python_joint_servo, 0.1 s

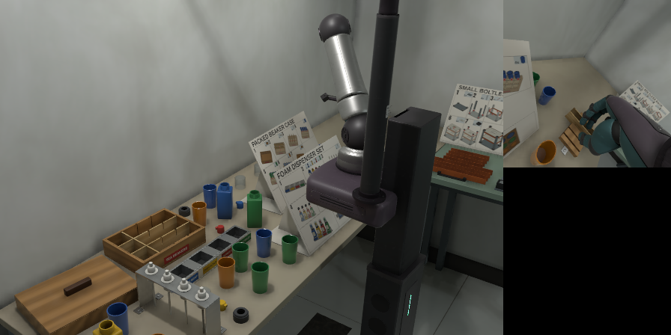R joints 34 43 -27 104 -27 -6 50, 372 -473 239, 4 -11 -99, 36 -93 11, 11, tips 15 34 124, 24 60 125, 6 60 125, -10 40 66, -22 39 60. Torso joints 880. Base. Camera -637 1313 1026, 59 -69 -43, -76 -65 0
arm.servo_j([0.590, 0.749, -0.467, 1.819, -0.474, -0.111, 0.867])
arm.gripper.move(0.011)
arm.move_thumb(0.015, 0.034, 0.124)
arm.move_index(0.024, 0.060, 0.125)
arm.move_middle(0.006, 0.060, 0.125)
arm.move_ring(-0.010, 0.040, 0.066)
arm.move_little(-0.022, 0.039, 0.060)
torso.move(0.880)
base.move(0.000, 0.000, 0.000)

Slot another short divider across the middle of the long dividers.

arm.servo_j([0.665, 0.904, -0.481, 1.637, -0.401, -0.048, 0.917])
arm.move_index(0.024, 0.059, 0.125)
arm.move_middle(0.007, 0.060, 0.125)
arm.move_ring(-0.010, 0.040, 0.065)
arm.move_little(-0.021, 0.039, 0.060)
